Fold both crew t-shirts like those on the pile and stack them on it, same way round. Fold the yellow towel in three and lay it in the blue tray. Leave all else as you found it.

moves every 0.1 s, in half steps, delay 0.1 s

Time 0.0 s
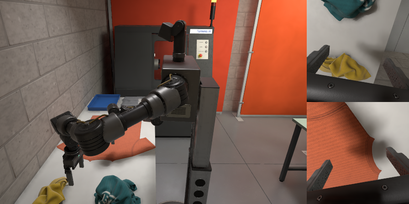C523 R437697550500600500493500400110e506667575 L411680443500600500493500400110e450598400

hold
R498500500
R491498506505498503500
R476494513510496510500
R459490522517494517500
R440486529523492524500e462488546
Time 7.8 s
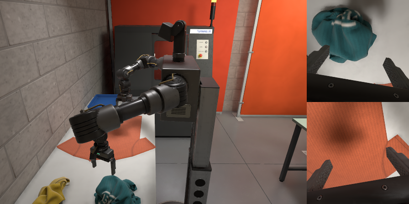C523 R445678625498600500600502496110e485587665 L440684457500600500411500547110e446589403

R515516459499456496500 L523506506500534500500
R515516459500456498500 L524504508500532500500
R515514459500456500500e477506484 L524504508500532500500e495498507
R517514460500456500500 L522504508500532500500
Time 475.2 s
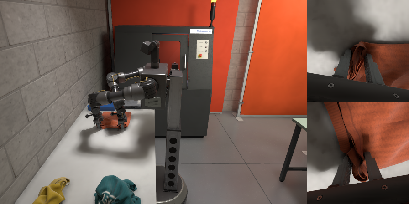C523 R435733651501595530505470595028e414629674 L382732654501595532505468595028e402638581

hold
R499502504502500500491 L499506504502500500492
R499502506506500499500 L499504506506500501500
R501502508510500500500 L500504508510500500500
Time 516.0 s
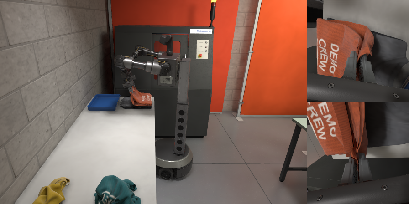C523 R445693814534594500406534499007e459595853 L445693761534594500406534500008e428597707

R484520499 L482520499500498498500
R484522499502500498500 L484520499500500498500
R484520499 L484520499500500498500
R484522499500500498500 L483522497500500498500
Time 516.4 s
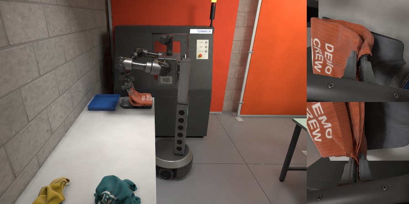C523 R442697814535594500406535500007e458598849 L442697761535594500406535499008e428600707

R483520497500500498500 L483522497
R484522499 L484522499500500498500
R484522499500498498500 L486520499
R486522499500498498500 L486520499500500498500
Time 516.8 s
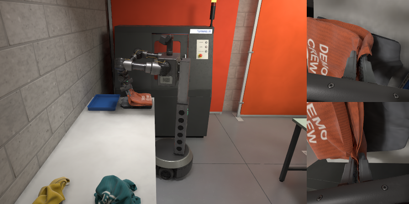C523 R438701813536593500407536500007e457602845 L439701761536593500407536499008e428603709

R486522499500500498500 L483522497500500498500
R486522499500500498500 L484522499
R484522499 L486522499500500498500
R484522499502500498500 L486522501500500498500
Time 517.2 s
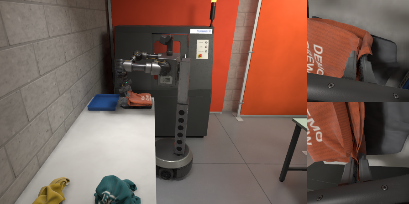C523 R435705813538593500407538499007e456606841 L436705760538593500407538500008e427606710

R486522499e499532472 L486524499
R486522501500500498500e498538476 L486522499502500498500
R488524500500500498500e500540478 L486522499
R486524501500500498500e501532471 L486522501500498498500
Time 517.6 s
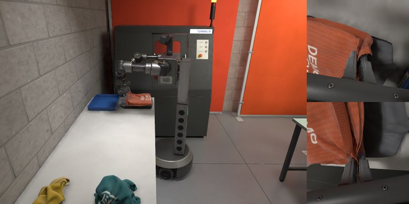C523 R432709813539592500408539500007e456612836 L433710760539592500408539500008e427609712

R488524500e500528469 L488524500499498496500
R488518500500500498500e501522471 L488520500
R492516500e500520476 L492516500
R494514501e501518482 L494514499
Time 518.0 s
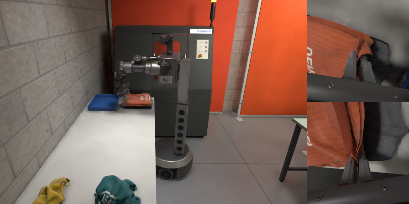C523 R430714813540592500408540500007e456617831 L430714760541591501409541499008e427613715

R496506501e500508490
Re499504496
hold
hold
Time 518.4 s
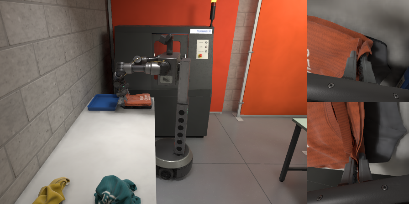C523 R429716813540592500408540500007e456620828 L429715760541591501409541499008e427614716

hold
R500500500
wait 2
R500500500500498498500
hold
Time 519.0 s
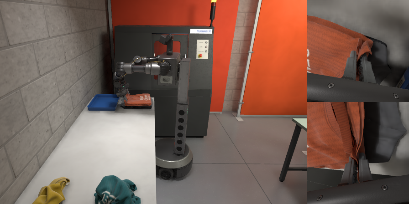C523 R429715813540591500409540500007e456620828 L429715760540591501409540499008e427614716

R494500501500500500500 L492502500498502500500
R488500502501500504500 L486502501498502502500
R484502501 L482502501499500504500
R484504501501498504500 L484502501499500504500
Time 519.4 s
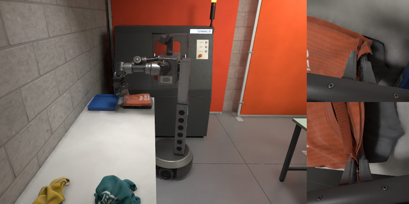C523 R427716813539592500408539499007e456621827 L427716761539592500408539500008e427614717

R486506501 L486506499501500504500
R488508500 L489508498
R490512502e504528479 L490512500
R492514500e507538474 L492514501e501520506
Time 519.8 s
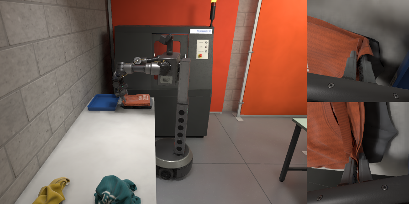C523 R425717813538592500408538499007e457622824 L425717760538593500407538500008e428614717

Re507532480 L494510501e501520506
hold
R500500500
hold
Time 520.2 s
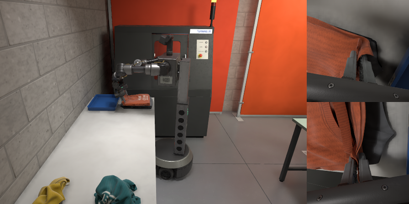C523 R424718813538592500408538499007e458628821 L424718761538593500407538500008e428617718

hold
hold
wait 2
R496500501501502504539 L496500499499500504538
R490498500501502508500 L490498500500500508500
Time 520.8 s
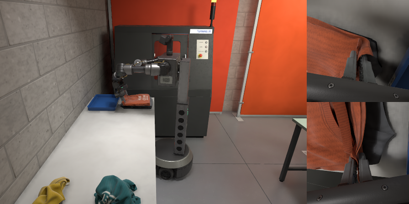C523 R424718813538592501408538499007e458628820 L424718761537593500407537500008e428617718

R484496501500500512500 L486496501500500510500
R484494501500500512500 L484496501500500510500
R484494501500500512500 L486496501500500510500
R486496499500500510500 L486496501500500510500
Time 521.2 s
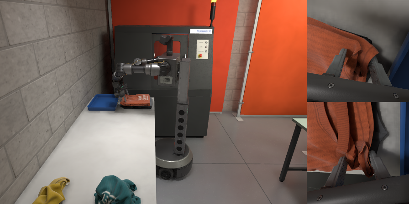C523 R421718813531595501405531500046e457626824 L421718760531595500405531500046e427616717

R492498500500500508500
hold
hold
hold
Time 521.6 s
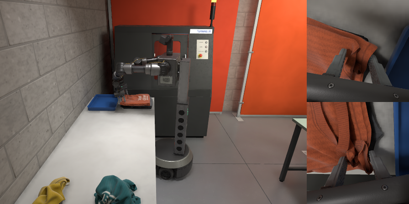C523 R420718813527596501404527500046e456624828 L420718760528596500404528500046e427615716

hold
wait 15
R492496500499500504500 L494496499501500506500
R484492499500500508500 L486492501500500510500
R478486500499500514500 L478486500501500516500
